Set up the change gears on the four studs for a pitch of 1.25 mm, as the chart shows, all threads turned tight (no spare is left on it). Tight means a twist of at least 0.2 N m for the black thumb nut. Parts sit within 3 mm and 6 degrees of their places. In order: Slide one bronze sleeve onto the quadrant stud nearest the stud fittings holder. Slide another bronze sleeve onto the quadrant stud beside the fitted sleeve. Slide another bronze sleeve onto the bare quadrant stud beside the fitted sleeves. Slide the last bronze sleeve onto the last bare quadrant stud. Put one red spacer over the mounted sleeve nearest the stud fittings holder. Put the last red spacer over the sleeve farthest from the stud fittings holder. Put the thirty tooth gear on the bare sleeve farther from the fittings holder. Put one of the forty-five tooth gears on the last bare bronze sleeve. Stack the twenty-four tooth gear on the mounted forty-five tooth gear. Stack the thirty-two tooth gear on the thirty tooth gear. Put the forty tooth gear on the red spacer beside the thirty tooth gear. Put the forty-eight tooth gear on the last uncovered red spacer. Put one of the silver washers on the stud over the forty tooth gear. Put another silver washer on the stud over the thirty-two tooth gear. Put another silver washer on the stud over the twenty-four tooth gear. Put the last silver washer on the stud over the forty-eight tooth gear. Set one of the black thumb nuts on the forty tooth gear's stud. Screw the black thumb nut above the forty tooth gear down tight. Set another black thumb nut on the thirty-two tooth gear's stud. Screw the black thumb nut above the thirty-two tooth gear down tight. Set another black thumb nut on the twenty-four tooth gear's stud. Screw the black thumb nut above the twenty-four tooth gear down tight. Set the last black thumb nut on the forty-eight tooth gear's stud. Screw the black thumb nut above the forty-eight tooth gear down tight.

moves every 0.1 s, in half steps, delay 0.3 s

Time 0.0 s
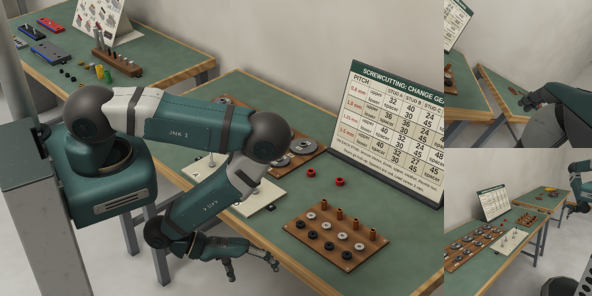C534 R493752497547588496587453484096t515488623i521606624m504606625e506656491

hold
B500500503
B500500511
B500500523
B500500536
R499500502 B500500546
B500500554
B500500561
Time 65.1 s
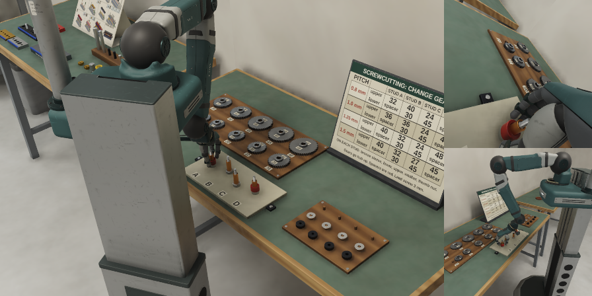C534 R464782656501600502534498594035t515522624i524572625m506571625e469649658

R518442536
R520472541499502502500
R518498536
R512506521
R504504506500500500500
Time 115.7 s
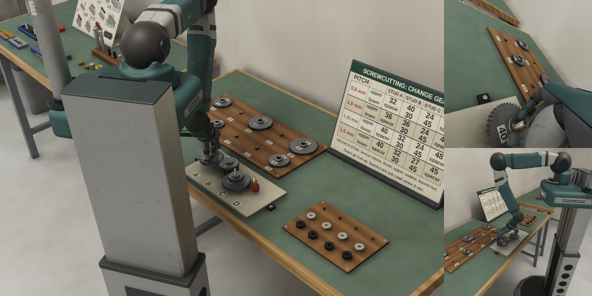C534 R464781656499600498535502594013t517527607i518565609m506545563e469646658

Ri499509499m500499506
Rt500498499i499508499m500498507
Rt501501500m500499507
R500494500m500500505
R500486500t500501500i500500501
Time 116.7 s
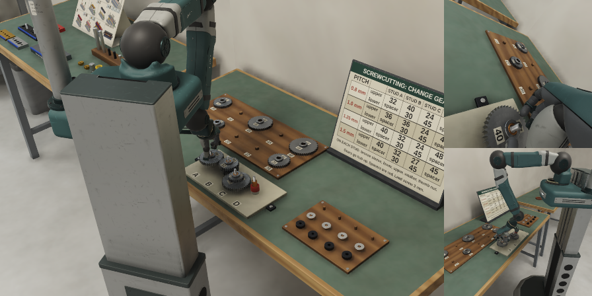C534 R464777656499600499535501594023t517521607i516575608m506543574e469643658

R593486519503524499500
R601500521503524499500
R605508523501524498500
R606510521501522498500
R604512520501520498500
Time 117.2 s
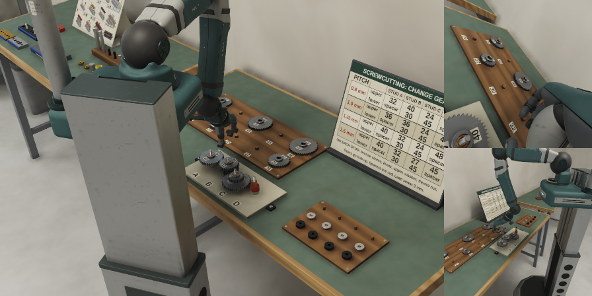C534 R481769660500600502549498587023t517520606i516573608m506543574e479632653

R604514520501518498500
R604516520501516498500
R603518522501514498500
R601520521500514500500
R598526519500512500500
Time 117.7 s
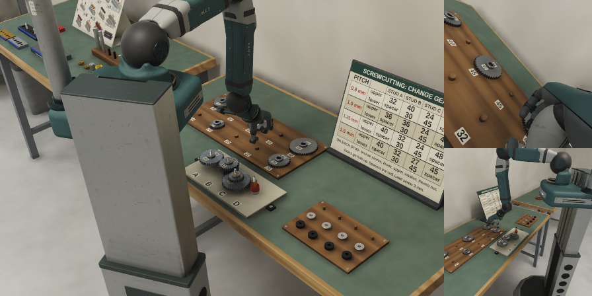C534 R509773666501600502565497576023t517520606i516573608m506543574e494632643

R594534518501510498500
R578534514501508498500
R555528512500506500500
R531518504500504500500
R513506500
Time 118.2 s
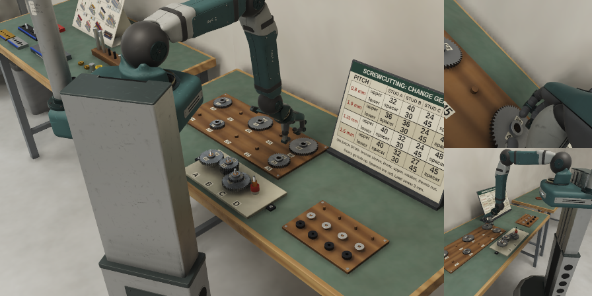C534 R536780671502600502574497568023t517520606i516573608m506543574e502641636

R503500499
hold
hold
R502514501
R503528499
R501530498
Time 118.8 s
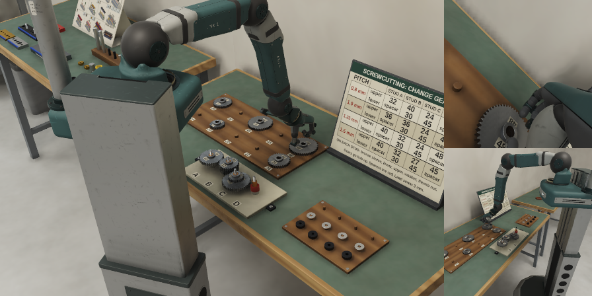C534 R542784672502600502575497566023t517520606i516573608m506543574e504647634

R500520500
R500510500
R500504500
Ri500501500
Rt501505500i501495500
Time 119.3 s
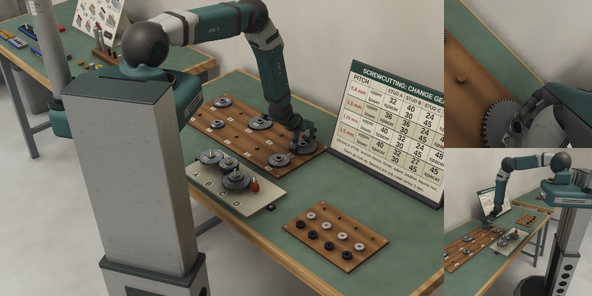C534 R542789672502600502575497566023t517520606i516573608m506543574e504652634

hold
hold
Ri500495500
Ri500495500
Rt500502500i500495500
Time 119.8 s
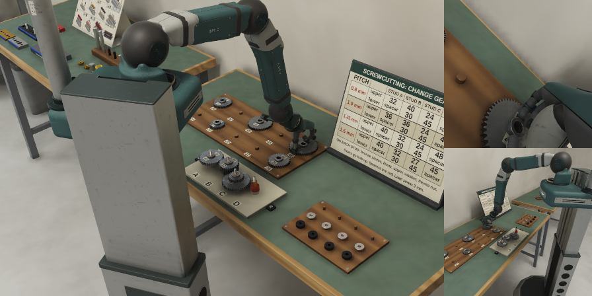C534 R542789672502600502575497566017t517524606i517569608m506543574e504653634

Rt500499500i500499500
Rt500507498i501493497m500500499
Rt501514495i503487493m500500497
Rt502520492i504482489
Rm500500497
R500498500t502521491i504479488m500500497
R500492500499500502500m500500497
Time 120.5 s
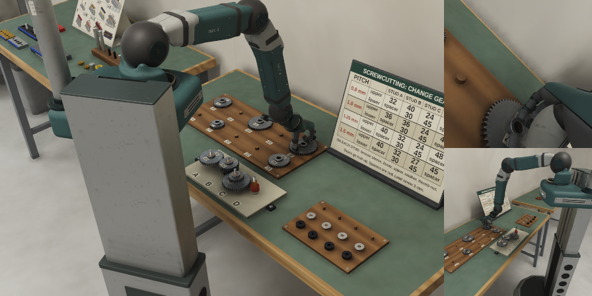C534 R542789672502600502575497566013t517526606i518565607m507543573e504653634

R500488500m500500497
R502484501499500502500
R502486501t502521489m500500497
hold
R500494500m500500497
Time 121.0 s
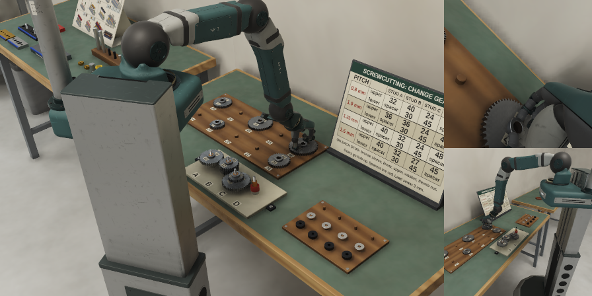C534 R542789672501600501575499566012t517527607i518564609m507543568e504652634

hold
R498492499
R498486499m500501499
R499480497
R492474489
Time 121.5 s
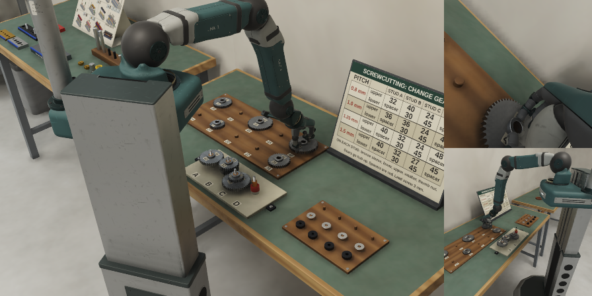C534 R542787672500600501575499566012t518527607i518565609m507543564e504650634

R483472476
R472474462500500500500
R462478450500502500500
R459480444
R459480444500502500500
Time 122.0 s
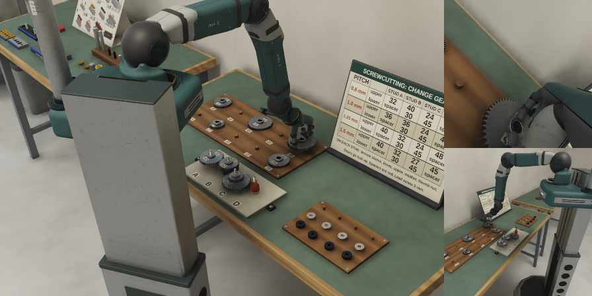C534 R540782670501600500575499566012t518527607i518565609m507544563e504644634

R457480443500504500500
R459478444
R459480444499504502500
R459480444499504502500
R457480443500504500500
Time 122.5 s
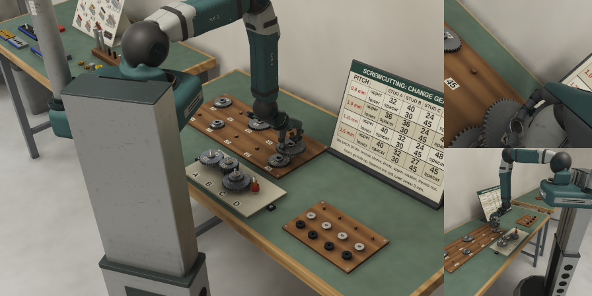C534 R529777655502600501577498564012t518527607i518565609m507544563e506637632

R457480443500504500500
R459480444500506500500
R459480444500506500500
R459482444499506502500
R459486444499506502500
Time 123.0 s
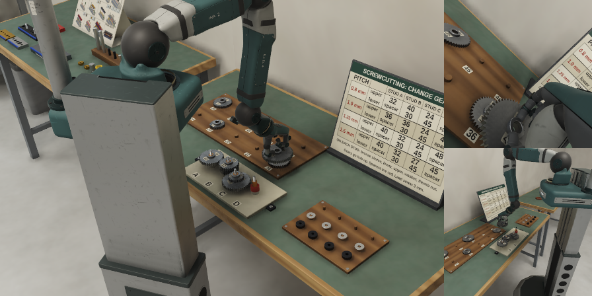C534 R517772640502600500580498561012t518527607i518565609m507544563e508633629

R457490443500508500500
R457492443500508500500
R463498448500508500500
R470504458500506500500
R482512473499504502500
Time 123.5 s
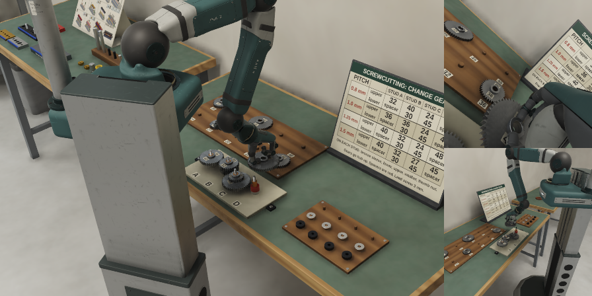C534 R505768625502600500583498555012t518527607i518565609m507544563e511634624

R492516489
R497510496
R500502500500500500500
hold
hold
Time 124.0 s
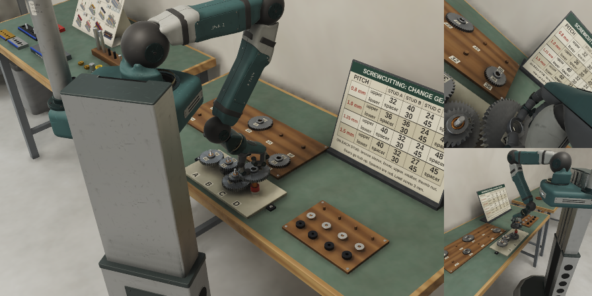C534 R498771616501600500586499551012t518527607i518565609m507544563e514642621

R500508500
R501518498
R499522497
R500520500
R500514500502502501500
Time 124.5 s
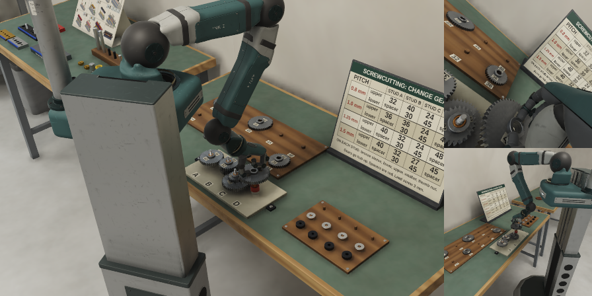C534 R498772616501600500586499551012t518527607i518565609m507544563e514644621

R500510500504504502500
R498508499504506502500
R500510500504506502500
R500512500
R500512500
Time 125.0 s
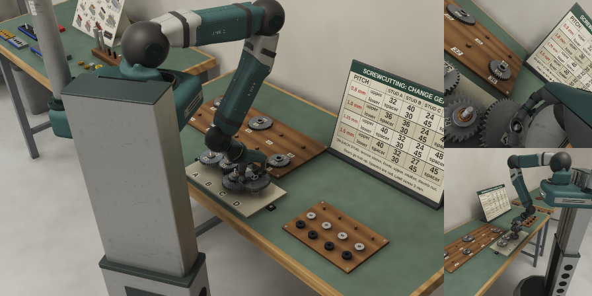C534 R498778616501600501587499549012t518527607i518565609m507544563e514649620

R500506500
hold
hold
R500502500t500515493i502484492
Rt500505498i501495498
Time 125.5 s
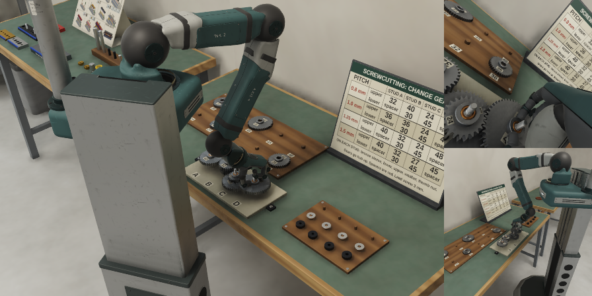C534 R498781616500600502588499547012t518527607i518565609m507544563e514653620

Rt500499500i501501500
Rt500496500i501503500
Rt499494501i499507500m500500501
Rt498492500i498509499m500499505
Ri498508499m500500506
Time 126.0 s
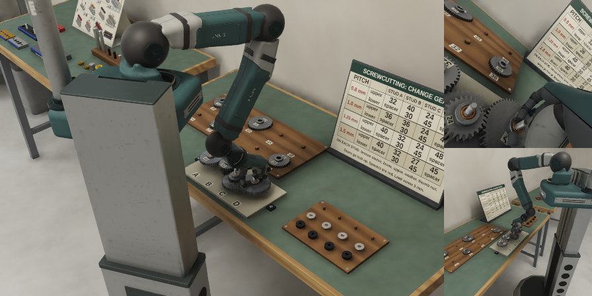C534 R498781616500600502588499547014t518527607i518566609m507544563e514653620

Rt499495499i499505499m500500506
R498498499t499497499i500500499m500500506
R498490499t500502499i501497499
R500478500t500508498i501492498m500500501
R502464501499498497500t501514497i502488497m500500497
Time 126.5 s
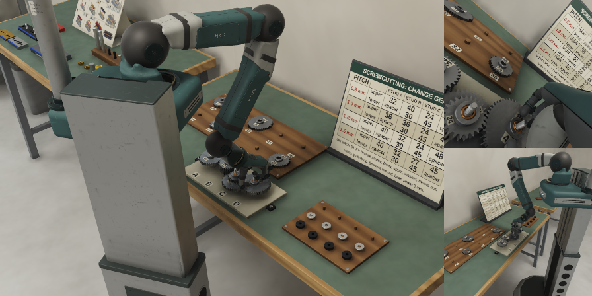C534 R498782616500600502588499547027t516518607i516575607m507544570e514653620

R504454496499500497500t500502500i500498500m500500501
R521448481498508499500t500496501i499505502
R536448469498516499500t500494502
R536458469498516499500
R526472479498510499500
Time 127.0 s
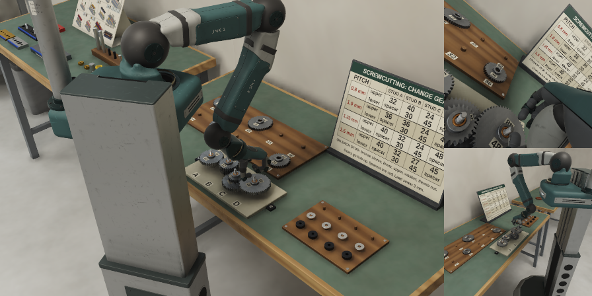C534 R499773615501600502588498547014t516526605i518567606m507543572e514646619

R513486491
R504496497500502500500
hold
hold
hold
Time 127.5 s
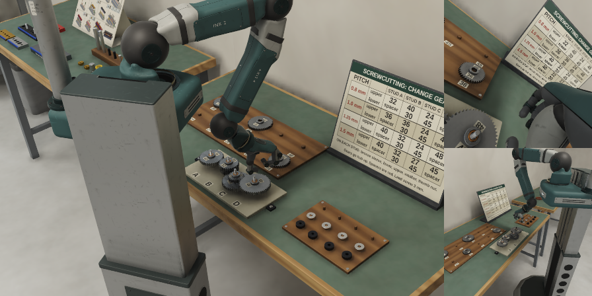C534 R506765609502600501592498538022t517522606i517572607m507544574e518634610

hold
Rt500499502i500502503m500500502
Rt501494510i500509512m499501514
Rt501483516i502521517m498514535
Rt499472514i503528512m499545546
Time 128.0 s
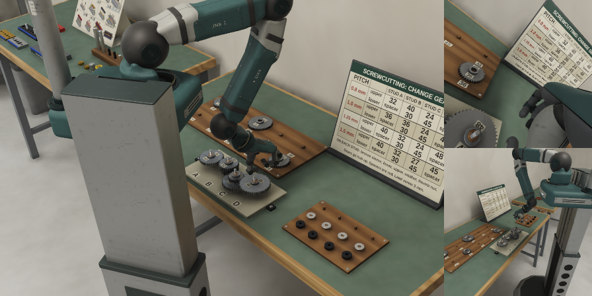C534 R506765609502600501593498538022t517521606i517572607m507543574e518635610

Rt500474507i506519505m501554535
Rt499483501i506508501m502547515
Rt499493499i504504500m501525502
Rt498498499m500511499
Rt499502501i501499501m500499500
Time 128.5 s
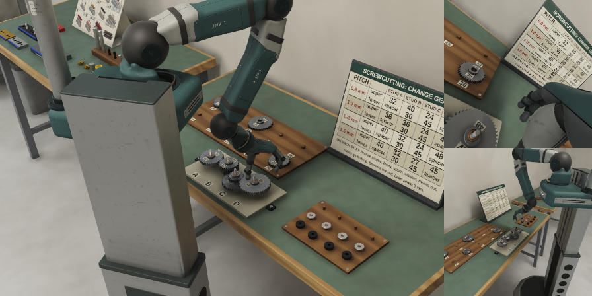C534 R506765609502600501593498538089t517492624i521603625m505589625e518635610

R509504491500504500500t499511501i500488500m500488500
R524512478500510500500t500516501m500487500
R546522462500518500500t500513501i500489500m500488500
R564530447500526500500i500488500m500488500
R573536438500528500500i500487500m500488500
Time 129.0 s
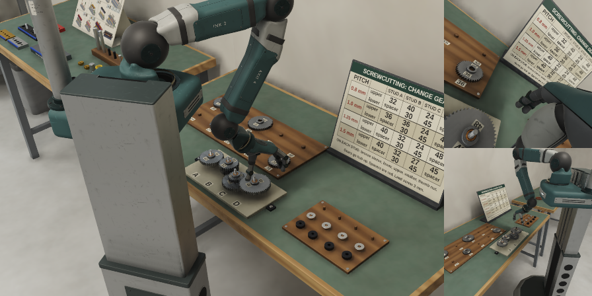C534 R507765608502600501593498536089t515493624i523596626m506597625e519635609

R575536435500526500500t500501498i500489500m500488500
R575536435500524500500t500506499i500495500m500495500
R572534435501522498500t500508499i500495500m500495500
R561530445501518498500t500510500m500496500
R543522459500512500500t499500500i500499500m500499500
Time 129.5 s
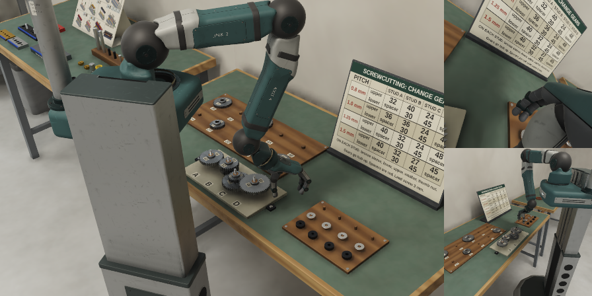C534 R525775593501600500599499513059t515505625i523579625m506579625e524638591

R526512475498506499500t500510499i500494499m500494499
Rt500504500i500499500m500499500
Rt500505500
Rt500507499i500498500m500498500
Rt500501500i500501500m500501500
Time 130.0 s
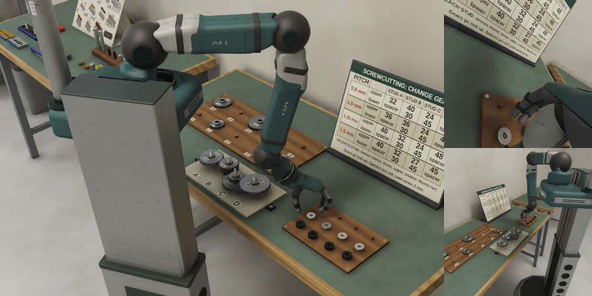C534 R537781582502600500600498501042t515516624i523573625m506573625e525642579

hold
hold
R500508500t500499500
R498520499
R498528499
R500528500500502500500
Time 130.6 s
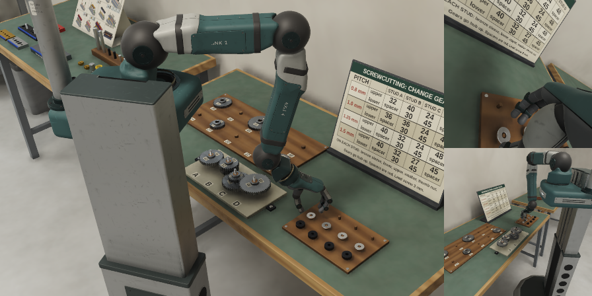C534 R537781582502600500600498501040t515519624i523574625m506574625e525642578

R500520500
R500508500500500500500
hold
Rt500501500i500499500m500499500
Rt500505500i500496500m500495500
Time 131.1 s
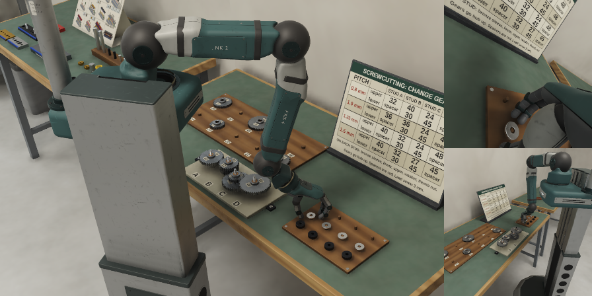C534 R537787582502600500600498500040t515519624i523574625m506574625e525648578

hold
Ri500496500m500495500
Rt500504500i500496500m500495500
Ri500496500m500496500
Rt500504500i500496500m500495500
Rt500504500i500496500m500495500
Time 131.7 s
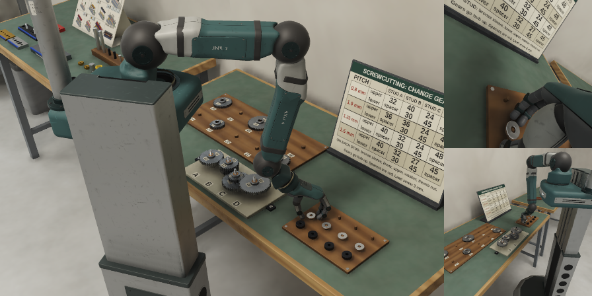C534 R537787582502600500600498500032t515523624i523570625m506570625e525648578

Rt500504500i500496500m500495500
Rt500505500i500495500m500495500
Rt500502500i500495500m500501500
Rt500507498i500497499m500497498
R500502500t501520494i499492497m500491496
